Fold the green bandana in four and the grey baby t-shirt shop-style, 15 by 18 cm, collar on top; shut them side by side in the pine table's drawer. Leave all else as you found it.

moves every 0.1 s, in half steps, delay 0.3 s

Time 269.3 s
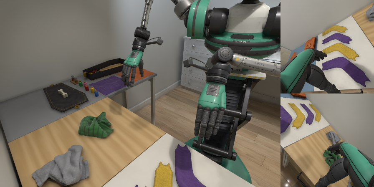C530 R492586428501600500453501412096t515488623i521606624m504606625r487607622l472604602e525481507 L547593354500600500548500588096t515512623i521394624m504394625r487393622l472396602e642558358

hold
B501498499
B502492496
B504482492
B506472488
B509464485
B511457482
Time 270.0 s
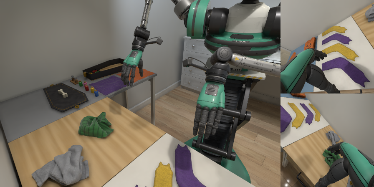C530 R490586429501600500453501412096t515488623i521606624m504606625r487607622l472604602e524481507 L545593354500600500549500587096t515512623i521394624m504394625r487393622l472396602e641558358

R496502501 B512450478
B513443475
B514438473
B514435472
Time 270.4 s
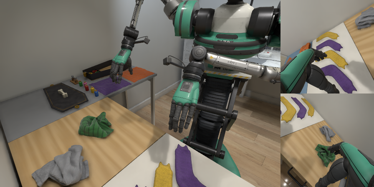C530 R474586439501600500449501414096t515488623i521606624m504606625r487607622l472604602e513481515 L525593362500600500552500585096t515512623i521394624m504394625r487393622l472396602e624558361

B515433471
B515432471
L502498500 B516432471
B515433471
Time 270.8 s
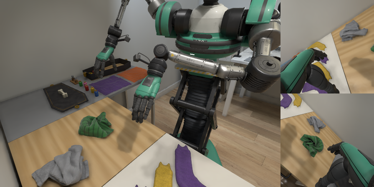C530 R448586457501600500442501418096t515488623i521606624m504606625r487607622l472604602e494481529 L494594377500600500559500581096t515512623i521394624m504394625r487393622l472396602e593558367

B514436472
B513441474
B512446477
B511452479
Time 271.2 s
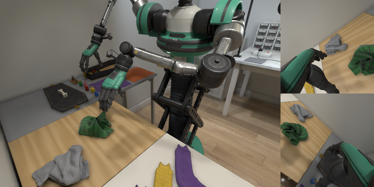C530 R422587479501600500436501423096t515488623i521606624m504606625r487607622l472604602e474481547 L461594395500600500565500576096t515512623i521394624m504394625r487393622l472396602e559558378

B510460482
B508468486
B506477490
B503486494
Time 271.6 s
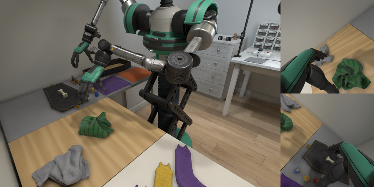C530 R403587498501600500431501428096t515488623i521606624m504606625r487607622l472604602e458481563 L437594412500600500570500572096t515512623i521394624m504394625r487393622l472396602e532558389

hold
hold
hold
hold
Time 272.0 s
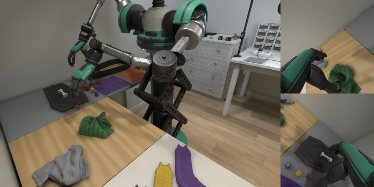C530 R396587506501600500429501429096t515488623i521606624m504606625r487607622l472604602e452480571 L427594419501600500572500570096t515512623i521394624m504394625r487393622l472396602e520558394

hold
hold
hold
hold
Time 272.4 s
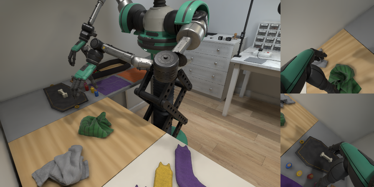C530 R397586505501600500429501429096t515488623i521606624m504606625r487607622l472604602e452481571 L428593418500600500572500570096t515512623i521394624m504394625r487393622l472396602e520558394

hold
hold
hold
E512502
